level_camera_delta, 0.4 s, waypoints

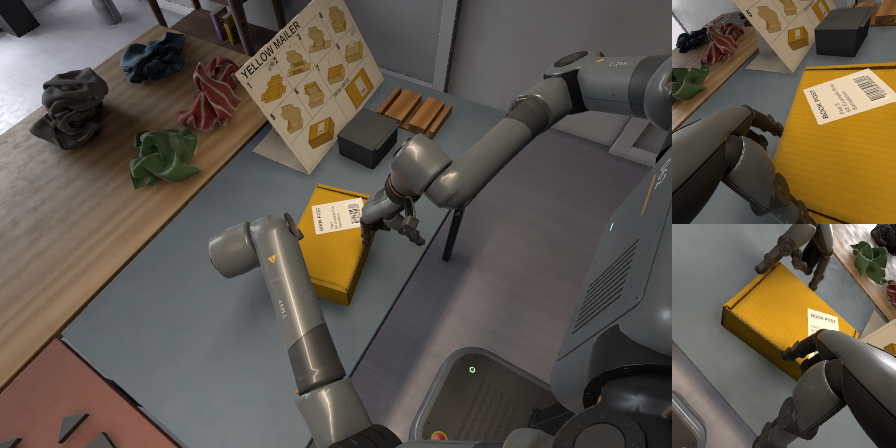R 47 695 416, 31 94 -11, -89 33 32, 66, tips 17 -9 123, 29 104 124, 6 44 75, -13 40 67. L -163 722 400, 31 95 -5, 31 -15 -94, 69, tips 17 13 122, 29 -101 124, 6 -43 75, -13 -41 67. Base. Camera 794, -8 83 55, 100 10 0

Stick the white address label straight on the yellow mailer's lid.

R494502502500500499504t500500500i502511494m500500500r500500500 L503506500501501500485t501486504i499511503m500500500r500500501 B500500500
